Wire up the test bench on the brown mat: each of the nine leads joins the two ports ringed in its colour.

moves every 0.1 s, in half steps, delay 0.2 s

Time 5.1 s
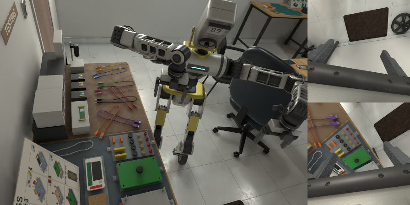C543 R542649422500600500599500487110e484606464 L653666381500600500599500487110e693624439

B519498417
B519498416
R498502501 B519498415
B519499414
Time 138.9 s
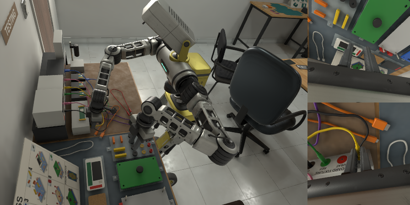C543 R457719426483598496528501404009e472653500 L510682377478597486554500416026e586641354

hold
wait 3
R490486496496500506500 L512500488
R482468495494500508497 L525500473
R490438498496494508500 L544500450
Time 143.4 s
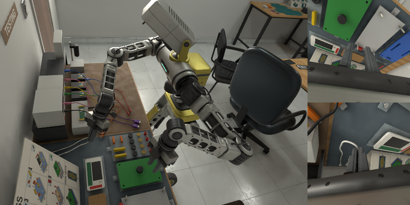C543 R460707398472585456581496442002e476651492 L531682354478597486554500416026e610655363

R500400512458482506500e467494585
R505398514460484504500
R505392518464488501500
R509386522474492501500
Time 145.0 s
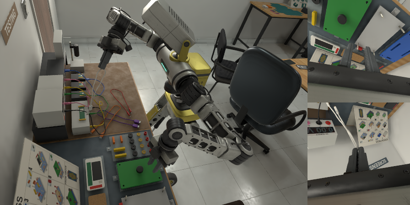C543 R469629436470566431576473441002e470617539 L531682354478597486554500416026e610655363

R508500602513534475500
R506502602511534476500
R504502600511534476500
R498504600511534478500
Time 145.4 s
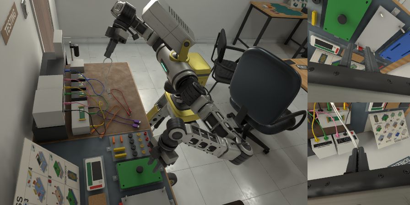C543 R471628457467577446556469423002e474612551 L531682354478597486554500416026e610655363

R494508598511536480500
R490512594509538482500e524508555
R483512589509538484500e526506551
R479516585509538486500
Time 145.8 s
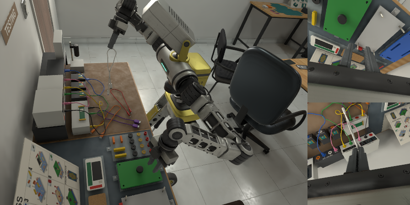C543 R471629478468586460529468410002e478613563 L531682354478597486554500416026e610655363

R475516581509538486500
R471520579512538488500
R467520577512540488500
R465522575512540488500
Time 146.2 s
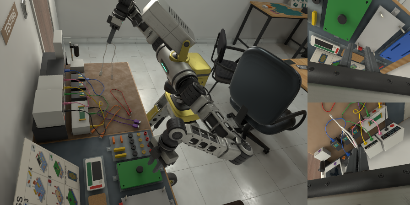C543 R466632496468591474500473404002e483616573 L531682354478597486554500416026e610655363

R465522573512540488500e515512525
R465522573510540488500e521504527
R465522575507540486500e523504527
R465522575507542486500e519506523
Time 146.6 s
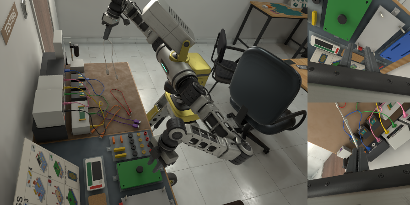C543 R459637512472596491469482407002e486619579 L531682354478597486554500416026e610655363

R465522575507542486500e513510518
R465520573505540486500
R467524573503540484500
R471534569501538486500
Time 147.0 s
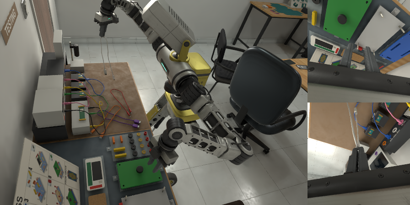C543 R451642528482598503441491420002e490621584 L531682354478597486554500416026e610655363

R476546563502534488500
R490558548502524490500
R499566532500516492500
R507572522
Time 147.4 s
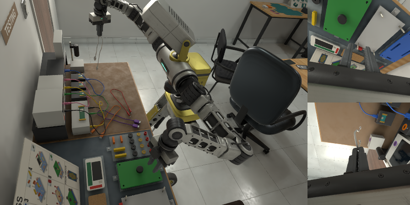C543 R446650542493600507422499438002e492626587 L531682354478597486554500416026e610655363

R513576516500504498500
R521576515500502496500
R527574519498502496500
R537576527498502498500
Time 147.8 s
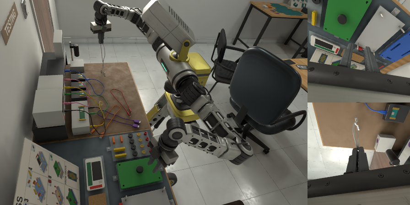C543 R448666547497600507418502443002e496633592 L531682354478597486554500416026e610655363

R547578532498502498500
R555576536498502496500
R560572540500504496500
R564572540500504496500
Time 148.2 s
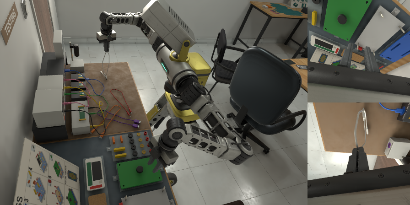C543 R456682553499600506417503444002e505641599 L531682354478597486554500416026e610655363

R564572540498504496500e579538521
R564570540498502496500e583542517
R562570540500502496500
R562570540500502496500
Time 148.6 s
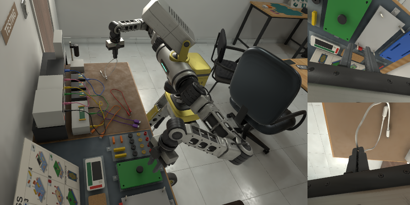C543 R469698561502600505416504446002e521648605 L531682354478597486554500416026e610655363

R562572540500504496500
R553564534
R541556526500502498500e550510496
R525544517
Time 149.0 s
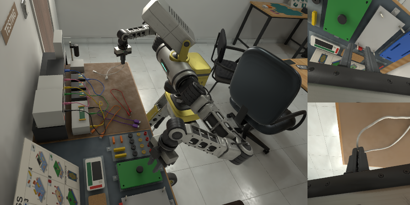C543 R484714571505600504415506448002e542654607 L531682354478597486554500416026e610655363

R512534510
R506520504
hold
hold
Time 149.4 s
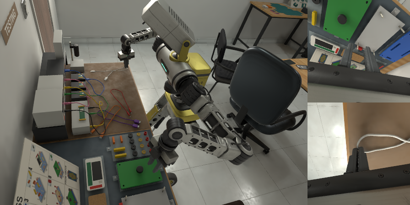C543 R487721573506600504415507448002e546655606 L531682354478597486554500416026e610655363

hold
R500500500498500500522
hold
hold
hold
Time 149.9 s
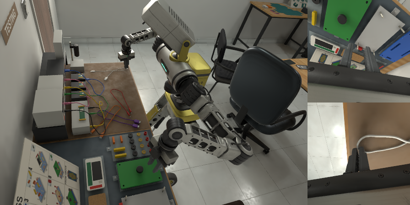C543 R487722573505600504415507448017e546655606 L531682354478597486554500416026e610655363

hold
hold
R500484500
R500464500
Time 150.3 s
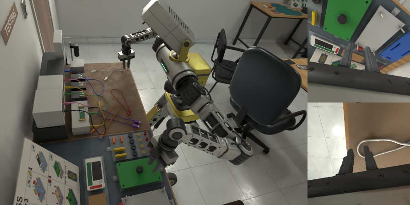C543 R487722573505600503415506448024e546655606 L531682354478597486554500416026e610655363

R498438500e504506498
R496420498502498500500e496508498
R484430495502490500500e476502501
R469454487502478502500
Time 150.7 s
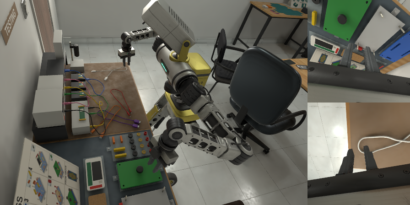C543 R487714573505600503415506448024e547655606 L531682354478597486554500416026e610655363

R451484480504466504500
R437502474504456506500
R429512473504450508500
R425512473504448510500
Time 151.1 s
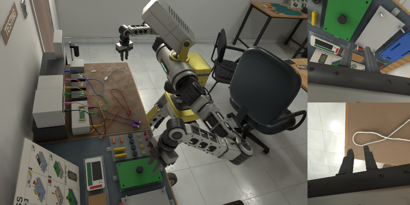C543 R481704571503600506423506436024e540654607 L531682354478597486554500416026e610655363

R425512471502448510500
R425512471500448510500
R427512471500448510500
R427510471500448510500
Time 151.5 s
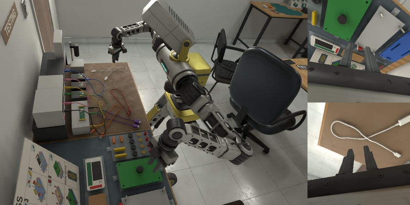C543 R463707564493599508456504410024e521648605 L531682354478597486554500416026e610655363

R427510471498448510500
R427512471498448510500
R429512473496452510500
R437510476496456510500
